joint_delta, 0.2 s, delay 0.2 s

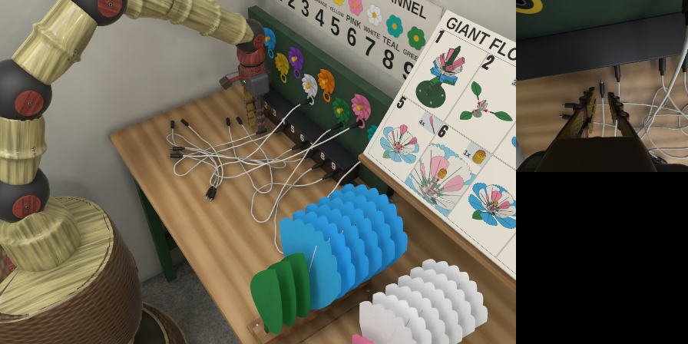R joints -12 23 25 79 -1 50 15, 669 133 48, 5 -1 -100, -4 -100 1, 24. Torso joints 71. Camera 179 -831 919, 32 63 -71, 88 -48 -4

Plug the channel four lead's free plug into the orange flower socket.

R501504503499500493494500
